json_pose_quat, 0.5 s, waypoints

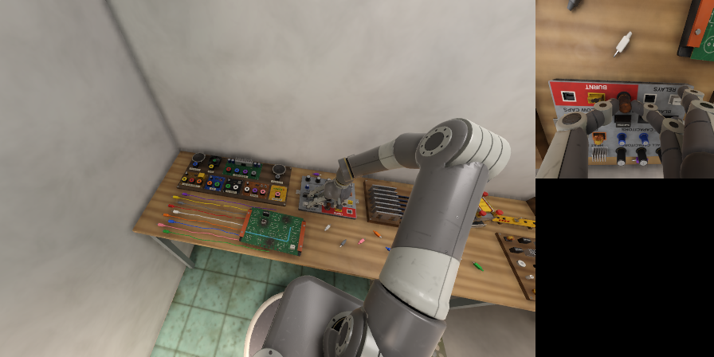R 579 142 57, -1 4 -100, -26 96 4, 15, tips 0 -20 175, 30 96 176, 0 18 177, -30 96 176. Base. Head 26 53. Camera 6 190 930, 53 26 -80, 44 -90 0
{"arm": {"position": [0.579, 0.142, 0.057], "rotation": [0.002, 0.133, -0.991, -0.021], "gripper": 0.015, "thumb": [0.000, -0.020, 0.175], "index": [0.030, 0.096, 0.176], "middle": [0.000, 0.018, 0.177], "ring": [-0.030, 0.096, 0.176]}, "base": [0.000, 0.000, 0.000], "head": [0.457, 0.934]}

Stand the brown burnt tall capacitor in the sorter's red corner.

{"arm": {"position": [0.580, 0.141, 0.048], "rotation": [0.000, 0.133, -0.991, -0.023], "gripper": 0.000, "thumb": [0.000, -0.014, 0.172], "middle": [0.000, 0.007, 0.173]}, "head": [0.454, 0.934]}
